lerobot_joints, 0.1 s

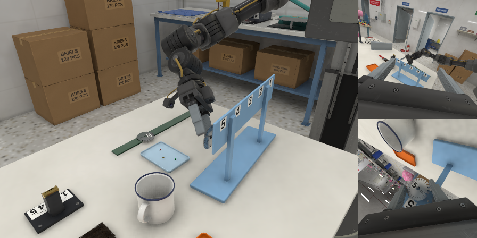R joints 59 33 -47 63 -52 1 -9, 745 -219 152, 53 65 -55, -72 0 -70, 59. L joints 45 48 -14 132 -50 4 -85, 481 145 435, 38 -92 -7, -92 -38 7, 110. Torso joints 761. Camera 1214 56 496, -70 -53 -49, -59 81 -2
{"right_j1.pos": 59.0, "right_j2.pos": 33.1, "right_j3.pos": -47.0, "right_j4.pos": 62.9, "right_j5.pos": -52.0, "right_j6.pos": 1.0, "right_j7.pos": -9.0, "right_grip.pos": 54, "left_j1.pos": 45.0, "left_j2.pos": 48.3, "left_j3.pos": -14.4, "left_j4.pos": 132.3, "left_j5.pos": -50.5, "left_j6.pos": 4.2, "left_j7.pos": -84.9, "left_grip.pos": 100, "t1.pos": 761.4}

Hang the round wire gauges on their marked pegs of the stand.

{"right_j1.pos": 58.8, "right_j2.pos": 32.8, "right_j3.pos": -47.0, "right_j4.pos": 63.2, "right_j5.pos": -51.7, "right_j6.pos": 0.5, "right_j7.pos": -8.8, "right_grip.pos": 51, "left_j1.pos": 45.0, "left_j2.pos": 48.3, "left_j3.pos": -14.4, "left_j4.pos": 132.3, "left_j5.pos": -50.5, "left_j6.pos": 4.1, "left_j7.pos": -84.8, "left_grip.pos": 100, "t1.pos": 761.4}
